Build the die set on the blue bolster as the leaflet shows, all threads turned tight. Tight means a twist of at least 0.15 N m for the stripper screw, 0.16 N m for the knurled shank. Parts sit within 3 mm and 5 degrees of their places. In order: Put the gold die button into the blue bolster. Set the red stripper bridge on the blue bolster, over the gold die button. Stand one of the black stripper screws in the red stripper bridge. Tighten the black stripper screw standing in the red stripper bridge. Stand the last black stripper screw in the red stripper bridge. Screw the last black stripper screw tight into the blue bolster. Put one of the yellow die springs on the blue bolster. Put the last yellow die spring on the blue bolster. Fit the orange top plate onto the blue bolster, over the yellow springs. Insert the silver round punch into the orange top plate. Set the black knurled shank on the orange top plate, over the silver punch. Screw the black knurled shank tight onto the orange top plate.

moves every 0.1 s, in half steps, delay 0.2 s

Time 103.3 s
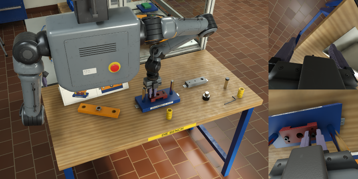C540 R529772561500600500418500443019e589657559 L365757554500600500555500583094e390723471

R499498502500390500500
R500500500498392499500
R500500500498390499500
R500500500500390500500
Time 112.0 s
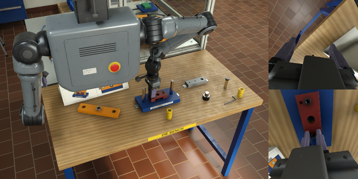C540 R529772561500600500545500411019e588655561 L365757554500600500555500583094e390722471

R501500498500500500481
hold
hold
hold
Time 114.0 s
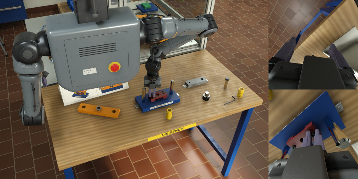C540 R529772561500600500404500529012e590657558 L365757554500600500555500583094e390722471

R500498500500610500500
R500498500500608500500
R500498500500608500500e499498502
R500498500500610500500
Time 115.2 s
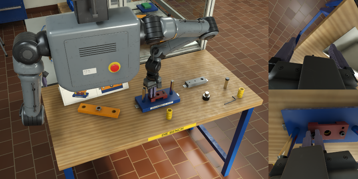C540 R529773561500600500594500534012e591659556 L365757554500600500555500583094e390723471

R500498500500584500500
R500498500500540500500
hold
hold
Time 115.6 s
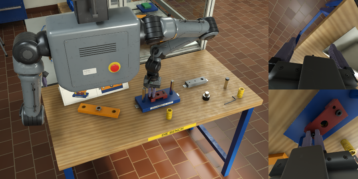C540 R529773561500600500597500475012e591659556 L365757554500600500555500583094e390723471

R500498500500500500510
R500498500500500500507
hold
hold
R500500500500492500500
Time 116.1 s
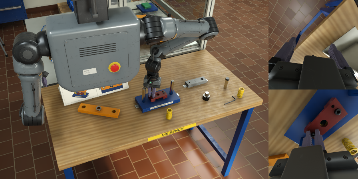C540 R529772561500600500597500474021e591659556 L365757554500600500555500583094e390723471

R500500500500454500500
R500500500500412500500
R500500500500394500500
R500500500500392500500e498494506
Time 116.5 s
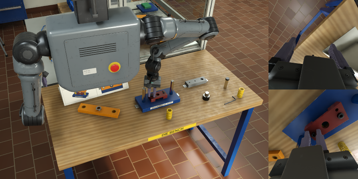C540 R529772561500600500600500509019e591659556 L365757554500600500555500583094e390723471

R500500500500390500500
R500500500500390500500
R501500498500390500500
R500500500500390500500
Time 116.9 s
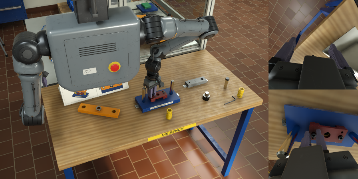C540 R529772561500600500560500580019e591659556 L365757554500600500555500583094e390722471

R502500501500392500500e496496505
R500500500500392500500
R500500500500392500500
R500500500500390500500
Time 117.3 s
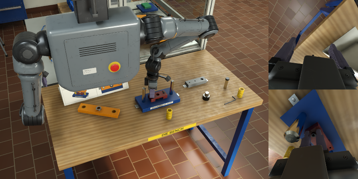C540 R529772561500600500481500598019e590658557 L365757554500600500555500583094e390722471

R500500500500390500500
R500500500500392500500e498494508
R500500500500392500500
R500500500500390500500
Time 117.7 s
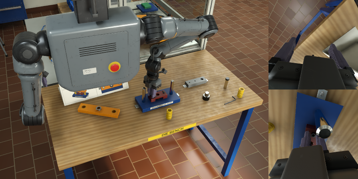C540 R529772561500600500414500552019e590657558 L365757554500600500555500583094e390722471

R501500498500390500500
R500500500500392500500
R499500502500392500500e500494506
R499500502500390500500
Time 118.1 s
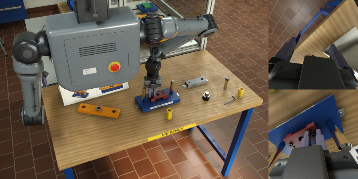C540 R529772561500600500404500471019e590657559 L365757554500600500555500583094e390722471

R500498500500390500500
R501500498500392500500
R500500500500392500500e498494506
R500500500500390500500
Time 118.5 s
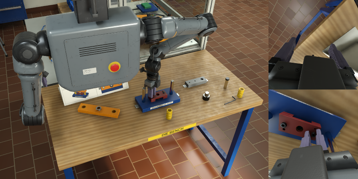C540 R529772561500600500458500409019e589656559 L365757554500600500555500583094e390722471

R500500500500390500500
R500500500498398499500
R500500500500438500500
R500500500500480500500
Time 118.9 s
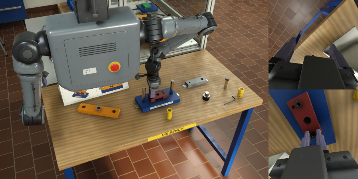C540 R529772561500600500537500407019e589656560 L365757554500600500555500583094e390722471

hold
hold
hold
R500500500500500500481
hold
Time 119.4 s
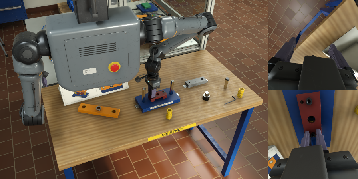C540 R529772561500600500546500411019e589656560 L365757554500600500555500583094e390722471

hold
hold
hold
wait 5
R500500500500524500500
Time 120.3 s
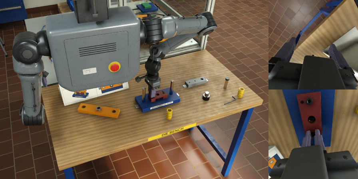C540 R529772561500600500546500411012e589656560 L365757554500600500555500583094e390722471

R500500500500570500500e499500502
R500500500500600500500
R500500500500606500500
R500500500500608500500
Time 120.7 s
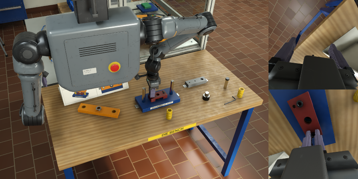C540 R529772561500600500502500400012e589656560 L365757554500600500555500583094e390723471

R500500500502610501500
R500500500502610501500e501500498
R500500500500610500500
R500500500500608500500
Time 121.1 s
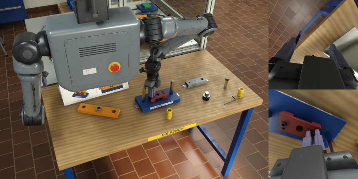C540 R529772561500600500427500432012e589656559 L365757554500600500555500583094e390723471

R500500500500608500500
R500500500500608500500
R500500500500610500500
R500500500500610500500e500500500
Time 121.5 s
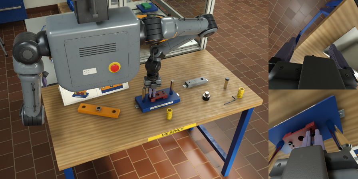C540 R529772561500600500400500508012e590657558 L365757554500600500555500583094e390723471

R500500500500610500500
R500500500500608500500
R500498500500608500500
R500498500500610500500
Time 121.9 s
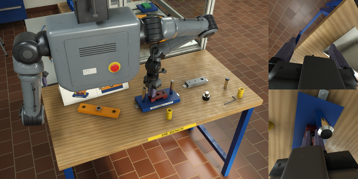C540 R529773561500600500439500579012e590658558 L365757554500600500555500583094e390723471

R500498500500610500500
R500498500500608500500e500498500
R500498500500608500500
R500498500500610500500
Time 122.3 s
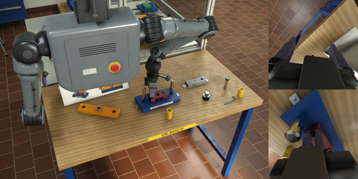C540 R529773561500600500518500598012e590658557 L365757554500600500555500583094e390722471

R500498500500610500500
R500498500500608500500
R500498500500610500500
R500498500500610500500e499498502
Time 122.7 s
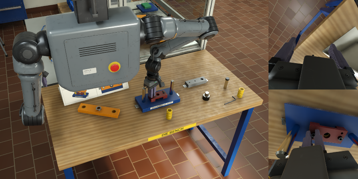C540 R529773561500600500585500552012e591659556 L365757554500600500555500583094e390722471

R500498500500608500500
R500498500500584500500
R500498500500540500500
R500498500500510500500
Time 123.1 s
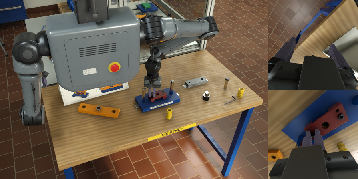C540 R529773561500600500598500479012e591659556 L365757554500600500555500583094e390723471

hold
hold
R500498500500500500510
R500498500500500500507
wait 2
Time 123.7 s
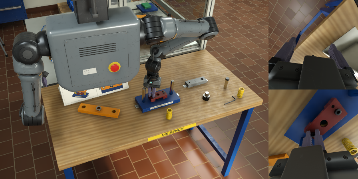C540 R529773561500600500597500474012e591659556 L365757554500600500555500583094e390722471

hold
R500496500
R500496500500474500500
R500498500500430500500
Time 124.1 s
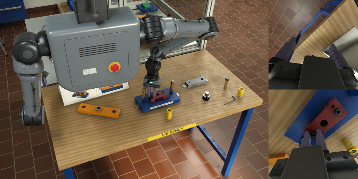C540 R529772561500600500597500475019e591659556 L365757554500600500555500583094e390722471

R500500500500402500500
R500500500500392500500
R502500501500392500500
R500500500500390500500e498494508
